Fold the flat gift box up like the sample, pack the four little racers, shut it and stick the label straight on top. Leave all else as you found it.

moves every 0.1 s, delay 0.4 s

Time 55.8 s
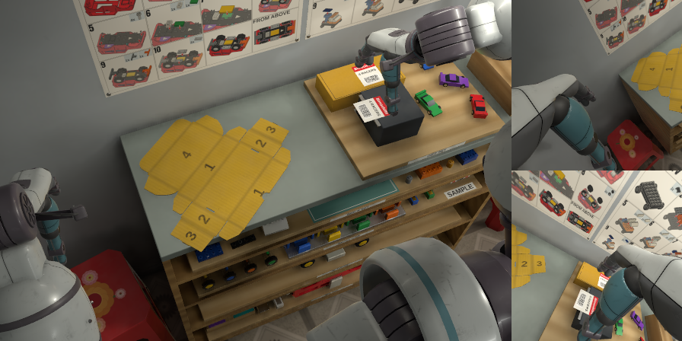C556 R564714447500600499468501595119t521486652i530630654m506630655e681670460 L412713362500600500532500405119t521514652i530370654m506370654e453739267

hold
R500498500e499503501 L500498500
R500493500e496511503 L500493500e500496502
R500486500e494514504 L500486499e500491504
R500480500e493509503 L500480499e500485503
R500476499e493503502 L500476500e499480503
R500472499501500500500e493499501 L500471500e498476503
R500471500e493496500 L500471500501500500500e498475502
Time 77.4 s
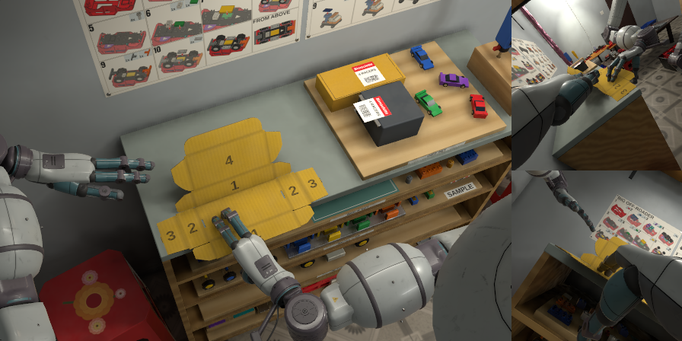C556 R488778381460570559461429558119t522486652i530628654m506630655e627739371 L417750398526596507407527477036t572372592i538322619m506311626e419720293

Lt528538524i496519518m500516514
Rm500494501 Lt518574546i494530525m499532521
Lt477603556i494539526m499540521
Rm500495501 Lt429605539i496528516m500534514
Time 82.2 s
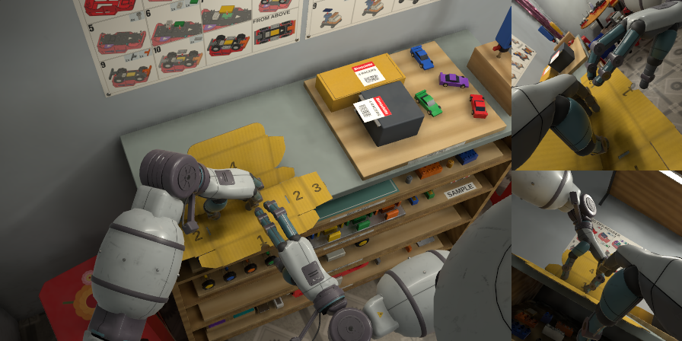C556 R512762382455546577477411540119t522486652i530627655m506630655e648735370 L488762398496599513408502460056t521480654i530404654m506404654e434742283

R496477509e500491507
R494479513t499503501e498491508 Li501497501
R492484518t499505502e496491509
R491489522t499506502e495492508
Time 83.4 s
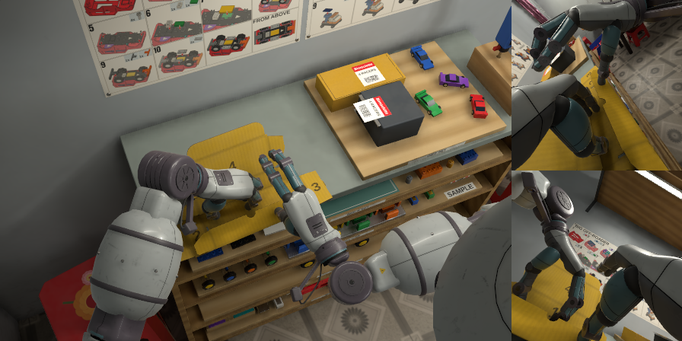C556 R510746402454541579479409536119t520486652i530628654m506630655e649723378 L488762398497599514409503460057t521481653i529404655m506404654e435742282

R511493475499500500500t502501501e508502496 Li502499501
R513496473495500497500t502499500e510501495 Lt503497500i502499501
R519495480490500494500t501496499e518494496
R523492488488500493500t500495499e523487499
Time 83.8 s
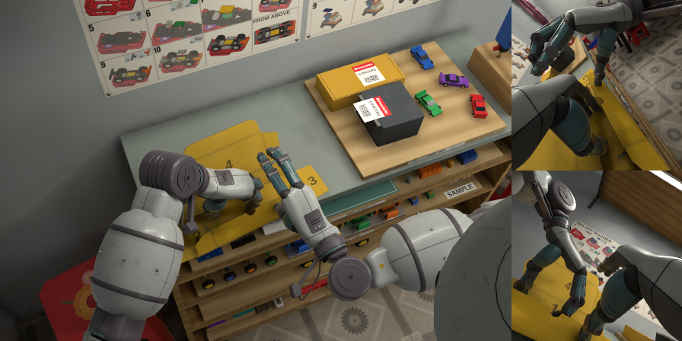C556 R511745400455542579479409537117t520492653i530628654m506630655e650723378 L488762398496599514408502460058t520481653i530403654m506404654e434742283

R517494495491500495500t499496499 Li502500500
hold
hold
Li501501501
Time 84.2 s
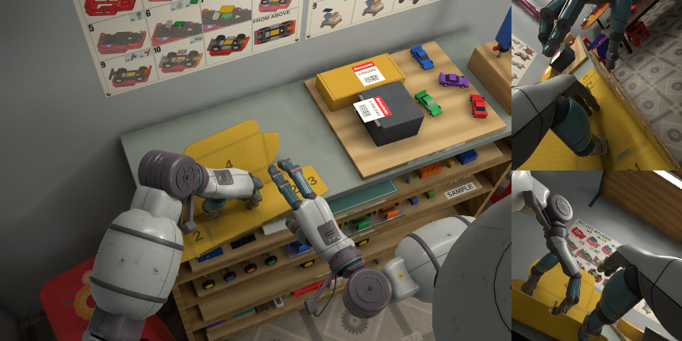C556 R517742391457552574474415545119t522490653i530628654m506630655e654723377 L488762398497599514408502460057t521481653i530403655m506404654e434742283

Lt503496500
hold
Re503506494
Re507516485
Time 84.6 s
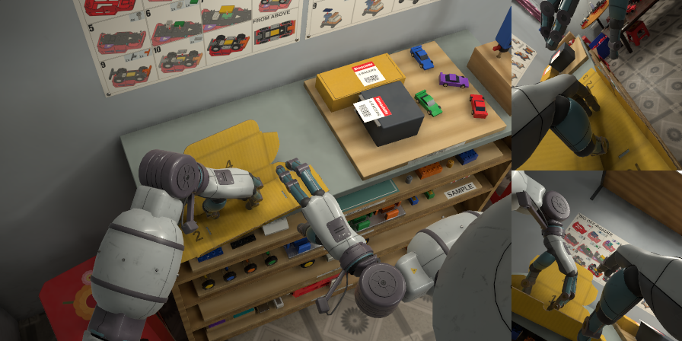C556 R520742390459557571471418550119t521486652i530628654m506630655e659720377 L488762399496599514409502460057t521481653i530402654m506404654e434742283

Re509523477 Li501501500
Re510526473
Re509526472 Li501502500
Re507526472
Re506525471
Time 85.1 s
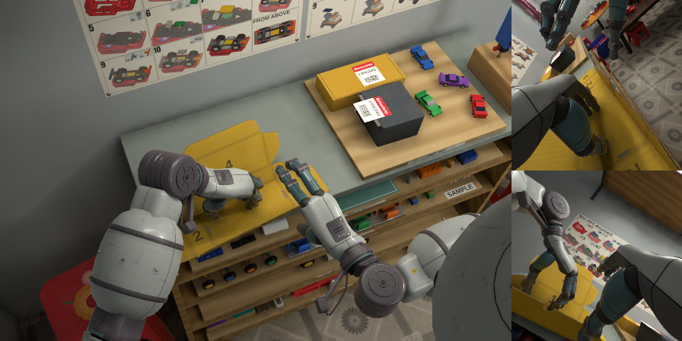C556 R520742390459558571471418550119t521487652i530628654m506630655e661725372 L488762398497599514408503460057t521481653i530403655m506404654e435742283

R500501502e505525470 Lt503495500
Re504524469
Re502524468
Re501523467 Li500503500
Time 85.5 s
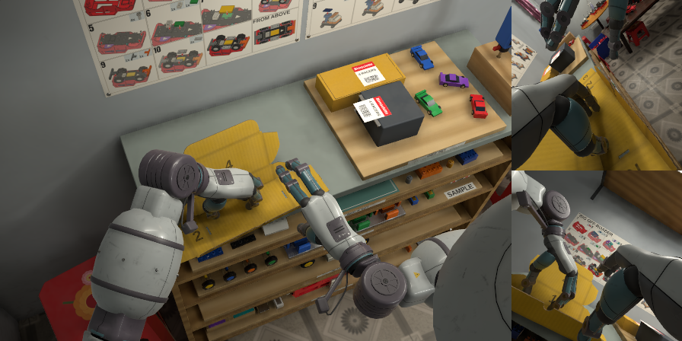C556 R520742390459558571471418550119t521487652i530628654m506630655e663733363 L488762398496599514408502460057t521481653i530403655m506404654e435742283

Re499523466
Re498523466
R500502501e496522465 Lt504495499
Re495521464
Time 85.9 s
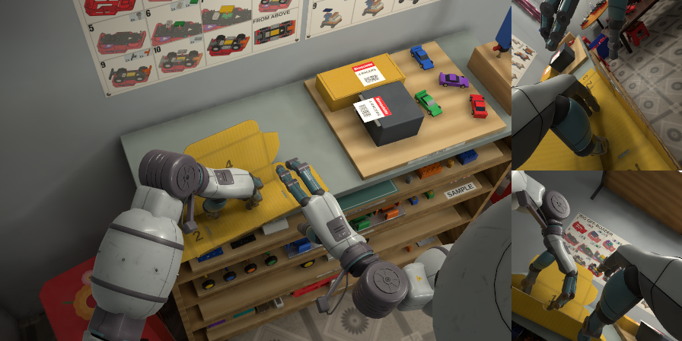C556 R520741390459558571471418550119t521487652i530628654m506630655e665746347 L488762398496599514408502460057t521481653i530403655m506404654e435742283

Re493521463 Li501503501
Re491520462
R500501501e489519461 Lt502497500
Re487518461 Lt502498501
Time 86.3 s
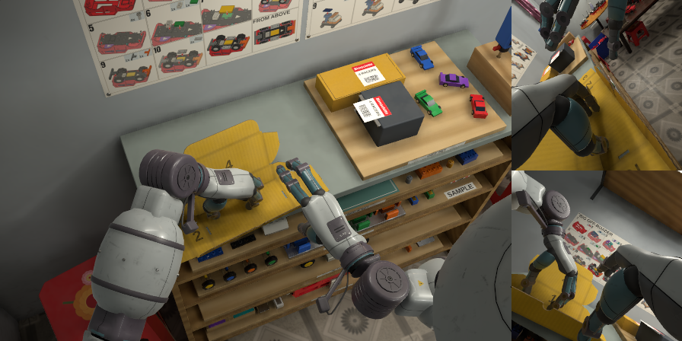C556 R520742390459558571471418550119t521487652i530628654m506630655e664753337 L488762398496599514408502460056t521480653i529403654m506404654e435742283

Re486517461 Lt501499501
Re484516461
R500502502e482515461 L499513499499500502500t501500501i502502500
Re480514461 Lt500501500
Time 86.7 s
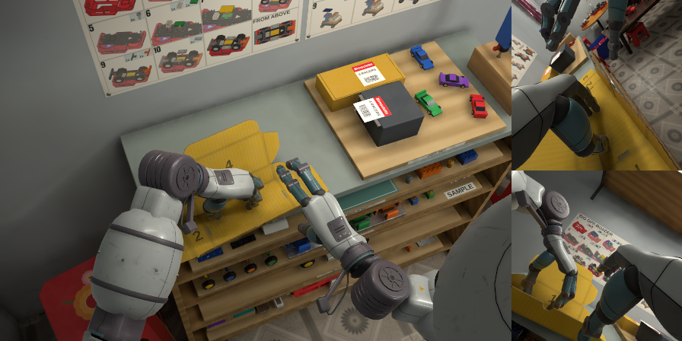C556 R520741390459557571471418550119t521487652i530628654m506630655e660763317 L488762398497599514408503460054t523478653i529404655m506404654e435742283

Re479512461
Re477510462 Lt500502500
Re476509463
Re480506471 Lt499502500
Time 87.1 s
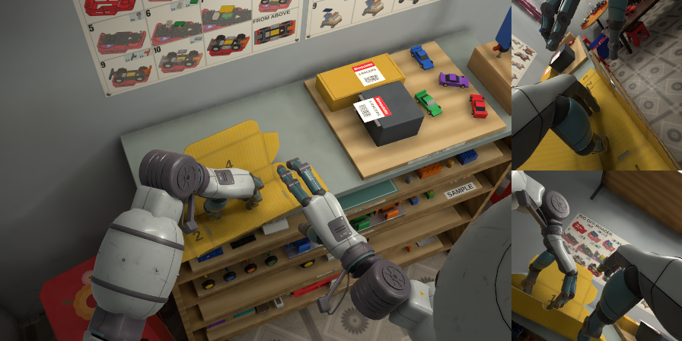C556 R520742390459557571471418549119t521487652i530628654m506630655e653769301 L488762398496599514409502460053t523478653i530404655m506404654e435742283

hold
Lt499503500
Li502502500
Lt499504501i502501500
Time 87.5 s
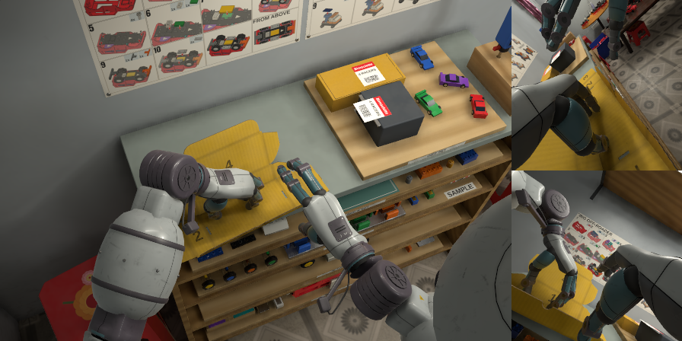C556 R520742390459557571471418549119t521487652i530628654m506630655e647772290 L488762398496599514409502459054t523478653i530404655m506404654e435742283

R499501501 L498512499t498504501
Rt500499500i500502499
Rt500493498i500510496m500504498
Rt500483492i500518491m500511493 Lt498505500
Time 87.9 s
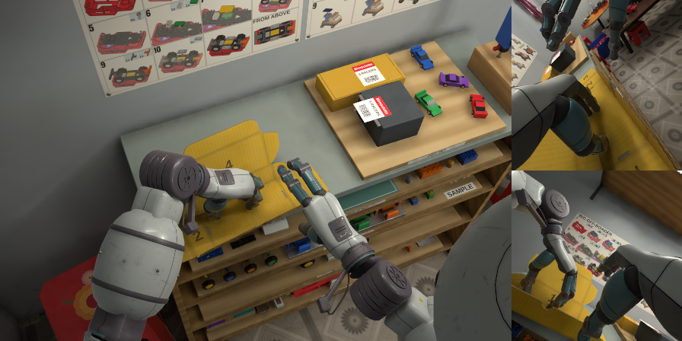C556 R520742390459557571471418549119t521487652i530628654m506630655e644772286 L488762398496599514409502459054t522479653i530405655m506404654e435742283

Rt501476485i500528480m500521485
Rt502477483i500524479m500522482 Lt497506500
Rt501486487m500514487 Li501500500
Rt501492492m500510491
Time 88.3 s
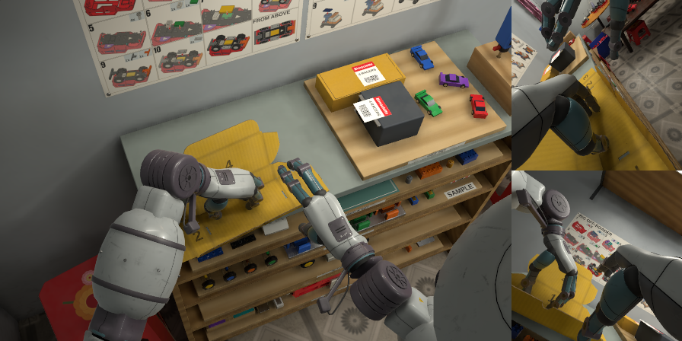C556 R520742390459557571471418549119t521483651i530632653m506632654e644772286 L488762398496599514409502459054t522478653i530404654m506404654e435742283

Rt497497496m500506495
Rt499499498 Lt497506500
R502504506495501499500t499504502i500498503m500497504 L498509499
R510511517483501499500t500507506i500494506m500493508 L498503499
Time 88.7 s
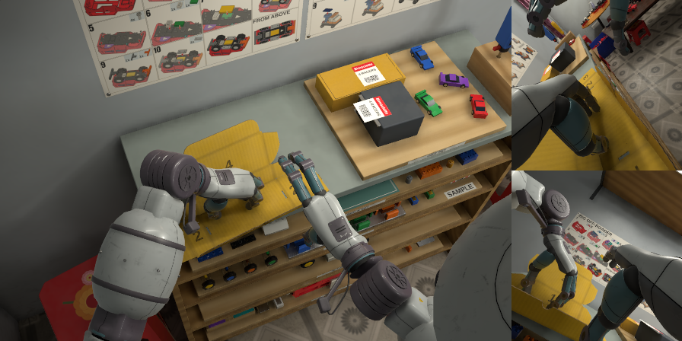C556 R520742390459557571471418549119t523459634i530657633m506654636e644772286 L488762398496599514409502459055t522479653i530404654m506404654e435742283

R517518527472500498500t500510509i500491509m500489510 L499498497i502500501
R521521532467499497500t500511509i500489509m500489509e520485568 L503497491497499500500t501499500i501501500
R522522532466499497500t500511508i500489509m500489508e515482567 L507498485495496499500t502493500i499502500m500502500
R521522532465500497500t500509506i500489509m500489508e509482562 L508499482493495498500t503489499i498505499m500503499
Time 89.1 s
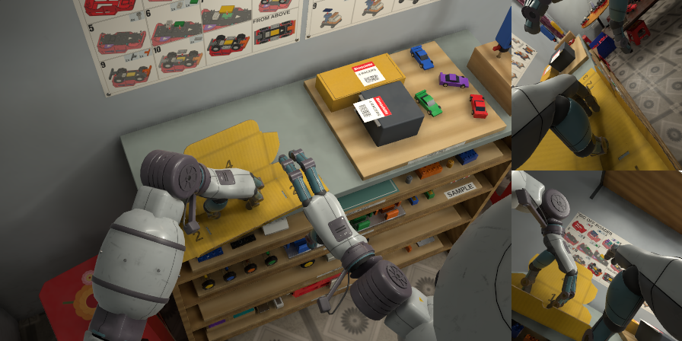C556 R521743391460561568471421554119t521458632i530658632m506658634e646772291 L488762398496599514409502459059t519484653i530403654m506404654e435742283

R518523531465500497500i500495504m500495504 L508500481493495498500t502498500i499499500m500499500
R513525531465500497500t500503502i500495503m500496503 L507501482494495497500t501501500m500498500
R508523527470500497500t500502501i500496502 L507501484495495497500
R503513515482500498500t500502502i500499501m500499500 L503500491
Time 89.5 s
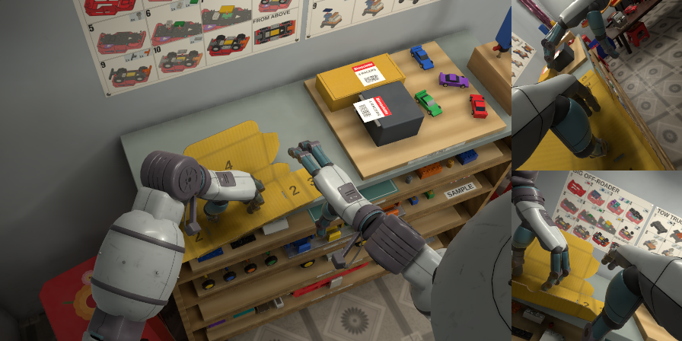C556 R529752402462584539469449580119t521469641i530647642m506646645e651767312 L489761395496599510410501457058t520483653i531404654m506404654e434742281

R501504504t500501500i500494503m500497501 L500500499500501500500
R500500499500500500500t500496498i500499501m500499500 L496501511504504501500
Rt500501500m500501500 L492500520507507503500
Rm500501500 L490500525509508503500
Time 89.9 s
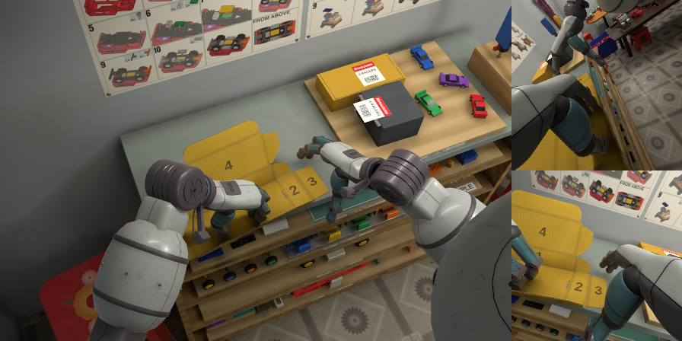C556 R535763414467594492468497595119t521476646i530639648m506639650e647761335 L493761387500600501413500450056t521480653i530404654m506404654e434743277

L490502523508508503500
R500501500 L494509513
L498511504
L500510499
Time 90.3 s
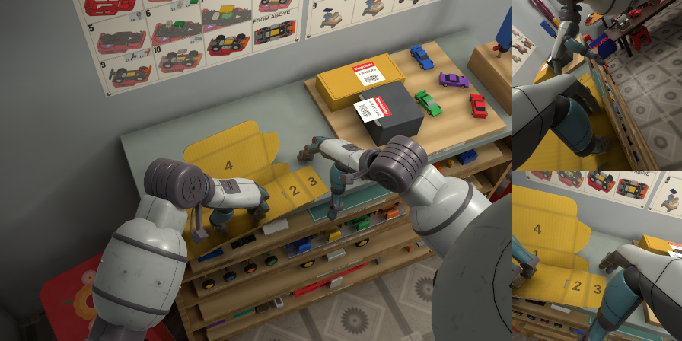C556 R535763414467594491468498595119t521475646i530637649m506638650e647761335 L491761391498600506411501455056t521480653i530404654m506404654e434742279

hold
hold
hold
Lt501501501i501499501
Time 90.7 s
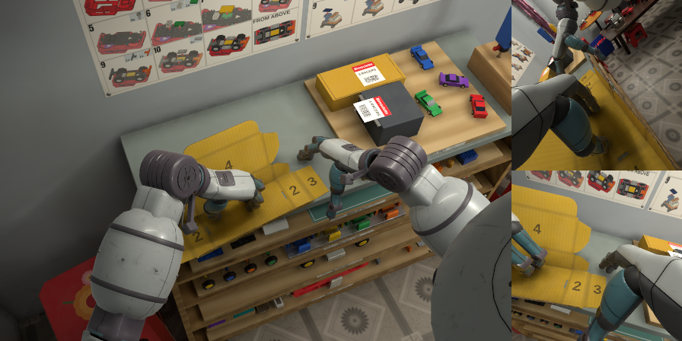C556 R535763414467594491468498595119t521478647i530638649m506638650e647761335 L489762397497599513408502461056t521480653i530404654m506404654e434742282

hold
L500510499500502501500
L500510498500505500500
L501510497499506500500t501501500
L501510497499506500500
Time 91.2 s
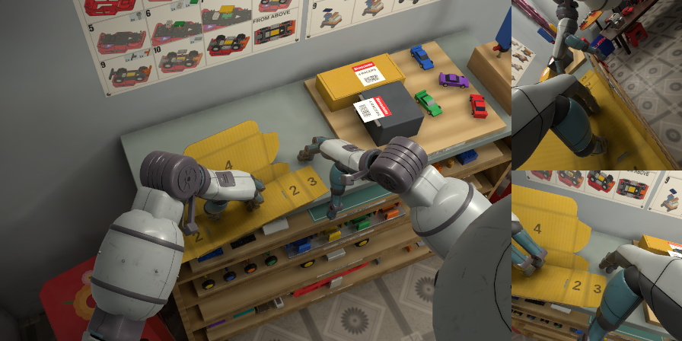C556 R535763414467594491468498595119t521478647i530638649m506638650e648761334 L489762397497599514408502461056t521480653i530404654m506404654e434742282

L502510496499507500500
L502510496499507500500
L501510497499505500500
hold
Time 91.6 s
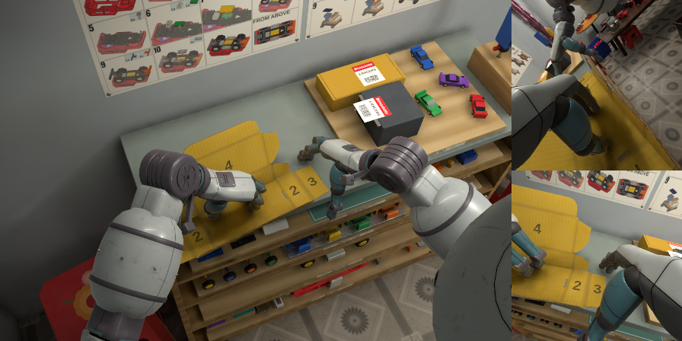C556 R535763414467594491468498595119t521478647i530638649m506638650e647761335 L489762397497599514406502466056t522480653i529404655m506404654e434741283

L500510498
Lt501499500i502499500
hold
L500503499i502499501
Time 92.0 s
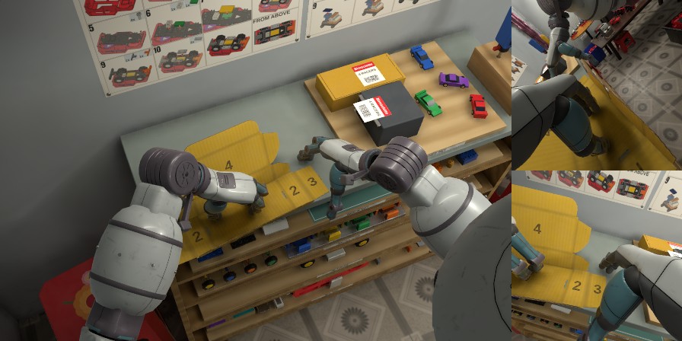C556 R535763414467594491468498595119t521478647i530638649m506638650e647761335 L490762396498599514404502473057t521481653i529404655m506404654e433741284

L500495499t501498500
L509492499497496500500
L521494498494489499500t500499500i500501500
L530499497492485498500i499501499
L531501497491483498500e519514506
L524501495493488498500t499501500e515511503
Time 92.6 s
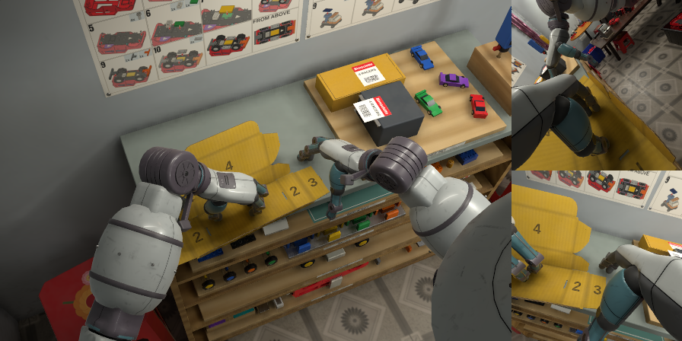C556 R535763414467594491468498595119t521478647i530638649m506638650e647761335 L490761396498599513404502473057t522480653i531403655m506404654e433740285

L514501492497494499500
L506500489
L505500488
L503500492
